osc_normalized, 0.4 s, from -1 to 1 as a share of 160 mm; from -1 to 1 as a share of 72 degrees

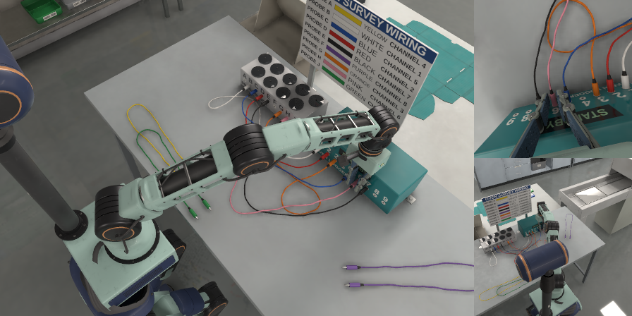R 638 -258 54, -1 -1 -100, 0 100 -1, 19. Base. Camera -9 -526 1134, 33 43 -84, 78 -63 -2

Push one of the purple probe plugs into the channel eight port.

[-0.050, 0.001, 0.097, 0.001, -0.012, -0.003, 0.72, 0.000, 0.000, 0.000]
